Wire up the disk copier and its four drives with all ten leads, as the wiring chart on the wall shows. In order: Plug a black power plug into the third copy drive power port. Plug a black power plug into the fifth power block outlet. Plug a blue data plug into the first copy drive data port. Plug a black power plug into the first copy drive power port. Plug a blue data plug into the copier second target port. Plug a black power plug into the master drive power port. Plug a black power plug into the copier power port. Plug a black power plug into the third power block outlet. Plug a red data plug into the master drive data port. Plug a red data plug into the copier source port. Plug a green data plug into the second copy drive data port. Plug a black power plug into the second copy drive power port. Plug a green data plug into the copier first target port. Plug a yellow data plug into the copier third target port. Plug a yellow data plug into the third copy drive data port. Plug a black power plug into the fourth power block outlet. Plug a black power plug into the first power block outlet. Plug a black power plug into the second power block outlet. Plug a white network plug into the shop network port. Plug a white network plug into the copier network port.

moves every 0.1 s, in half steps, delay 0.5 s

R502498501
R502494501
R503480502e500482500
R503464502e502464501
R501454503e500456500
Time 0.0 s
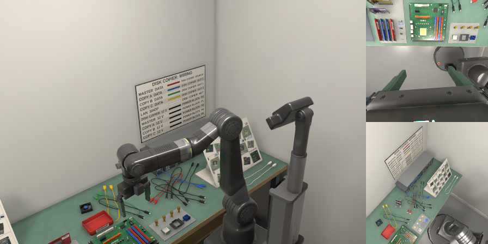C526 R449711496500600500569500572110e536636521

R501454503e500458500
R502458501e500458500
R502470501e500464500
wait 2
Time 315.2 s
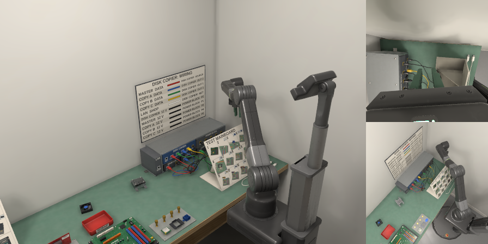C526 R588730735508599509574500433024e578653637

R554544434494498504500
R546564445501504498500
R541574456507510495500
R538578461510512494500
R538576461511510492500
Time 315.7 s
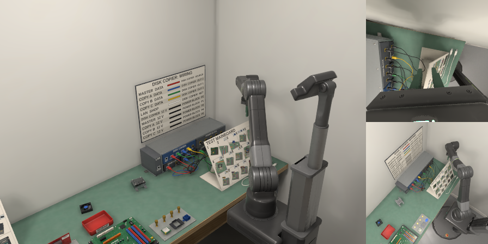C526 R605726711495600492584500446024e588645628

R536578460509510491500
R536578460509512491500
R537578463511512492500
R538578461511512492500
R538578461509512491500
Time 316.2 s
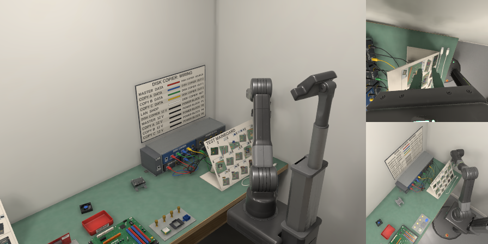C526 R615745700497600497580500441024e593642623

R536576460509510491500
R535574462509510491500
R531566466508510493500
R518542478505506496500
R508518488502504496500
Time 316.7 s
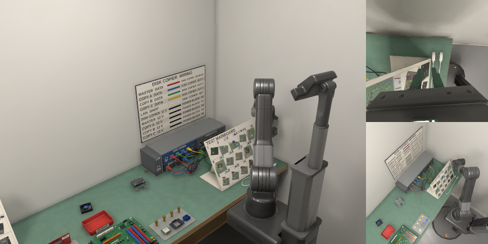C526 R625767690505600506573500432024e597644626

R503504495
R502502496
hold
hold
hold
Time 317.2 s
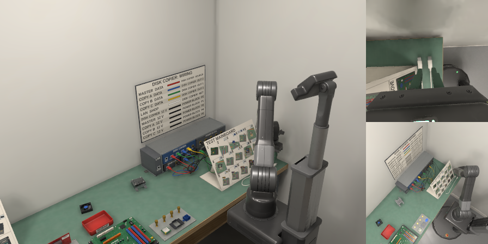C526 R633783682512599511568500427024e601649631

R505520498
R510540498
R509548500
R504542500
R503526499
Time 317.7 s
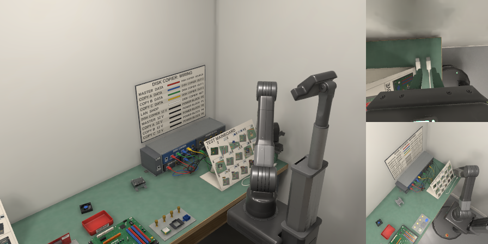C526 R633784682512599511567500426024e601649631

R501510498
hold
hold
R499498497502500501476
hold
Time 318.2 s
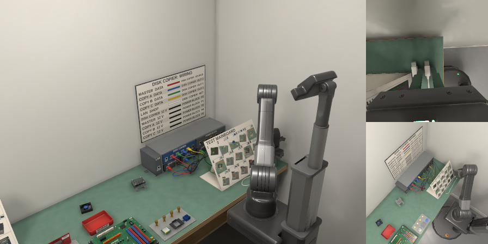C526 R635795682512599511567499426024e604656638

hold
hold
hold
hold
R494464495
R487428491501498498500
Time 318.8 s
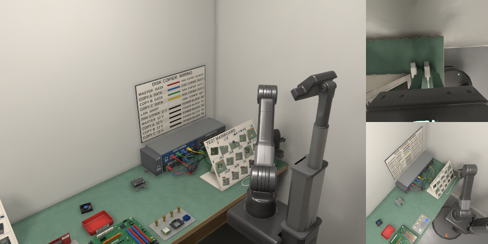C526 R635795682512599512567500426013e604656638

R478408486501496498500
R468402484500496500500
R462402478500494500500
R457406474498490499500
R448414466497486501500
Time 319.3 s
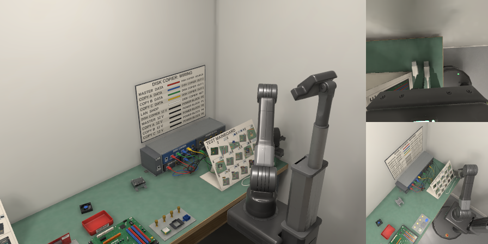C526 R634787681513598512568500427013e602651633

R438422459496482503500
R430432453496478503500
R424442447496474503500
R423446445496474503500
R421448444496474503500
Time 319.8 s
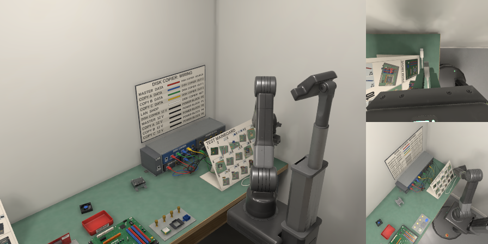C526 R623762675512598513574500432013e593634612

R421448444496474503500
R421448444496472503500
R421450444496472503500
R421450444495472502500
R423452445495474502500
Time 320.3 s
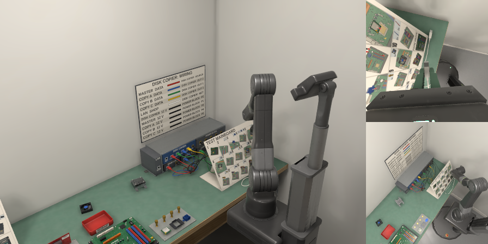C526 R603745661507599512587500451013e585625588

R423454445496474503500
R423456445496472503500
R423458445497472501500
R424460447496472500500
R425460445495472502500
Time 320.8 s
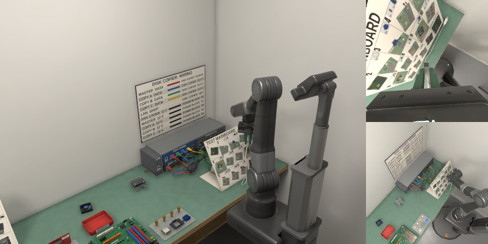C526 R581731646504599511597499475013e585621564

R424462447496472503500
R425464445497472501500
R425466445497472501500
R424466447497472501500
R425464448497472501500
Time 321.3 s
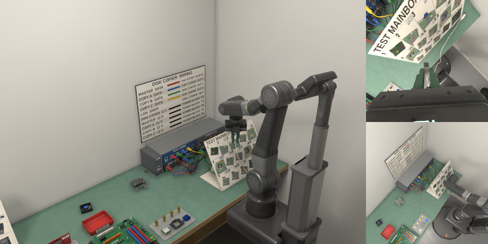C526 R560720632501600509600499501013e593622550

R427462449499474502500
R432462449499474502500
R435460451499476502500
R439456453501478503500
R441454454502478501500
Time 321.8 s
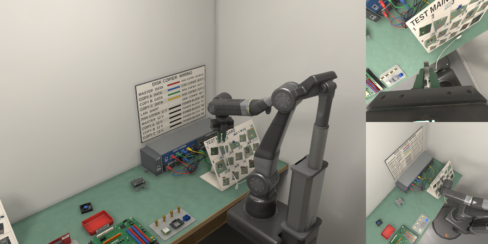C526 R538709615499600507596499529013e602623549

R444454456504478502500
R446454456503480504500
R451452459503482504500
R455452461504482505500
R457452462504484505500
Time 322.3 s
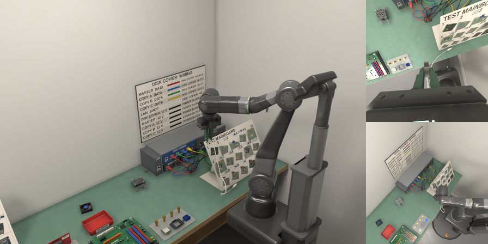C526 R523698603497600508588499548013e604623554

R460450464504484505500
R462450465506486505500
R465450464505486507500
R466450465504486506500
R466450467504486506500
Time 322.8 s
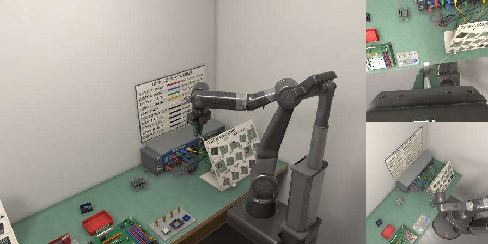C526 R510685592492599512578499562013e603622558

R466452467506486505500
R467454467506488505500
R477468479503492504500
R489484490499496502500
R496494498499498502500
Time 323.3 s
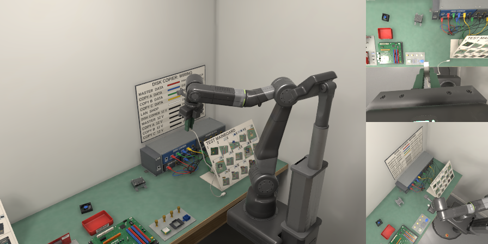C526 R500671582484598515569500572013e600622561

R500498500
hold
hold
hold
hold
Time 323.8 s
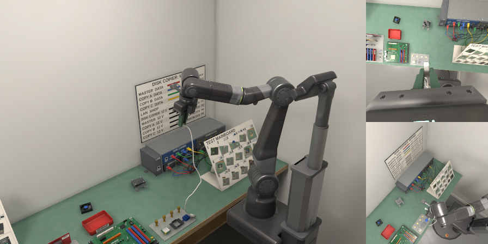C526 R494664577481597517564499577013e597622561

R501500503
R503502504
hold
hold
hold
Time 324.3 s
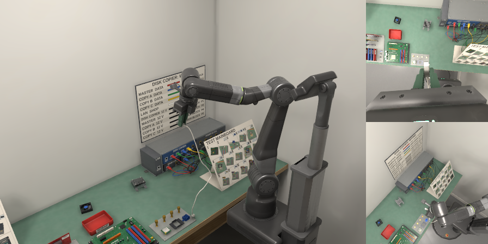C526 R494664577480597517564500577013e597622561

hold
hold
hold
hold
R514496525
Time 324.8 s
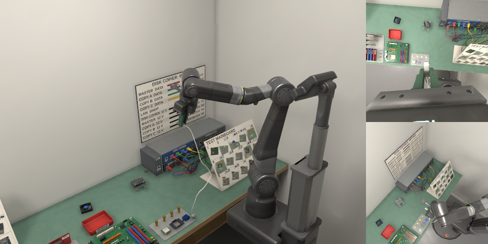C526 R495664578480597517564500577013e597622561

R527492548498502499500
R532490559498504499500
R529490562
R522494563501504498500
R515496566501504498500
